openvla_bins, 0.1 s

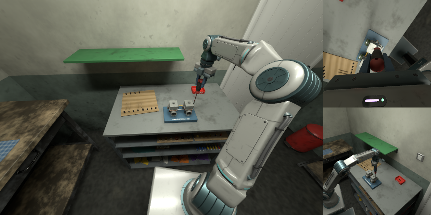R 237 -144 666, -1 70 72, 59 58 -56, 31. Camera 671, 0 -69 -72

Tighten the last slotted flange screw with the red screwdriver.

128 129 127 128 158 159 53
